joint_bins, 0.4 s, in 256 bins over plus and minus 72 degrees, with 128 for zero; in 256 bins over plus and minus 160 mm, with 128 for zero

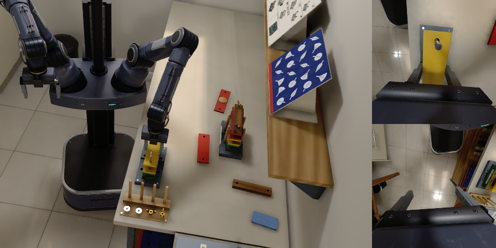R joints -9 6 6 96 -20 84 18, 392 -213 382, 0 0 -100, 0 100 0, 110. L joints 17 38 20 101 -43 51 14, 473 232 128, 0 0 -100, 26 96 0, 55. Torso joints 569. Base. Camera 1623 23 1535, -66 19 -72, 15 98 13

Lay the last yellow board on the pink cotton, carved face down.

128 128 128 128 128 128 128 255 128 131 126 128 126 125 129 155 128 128 128 128
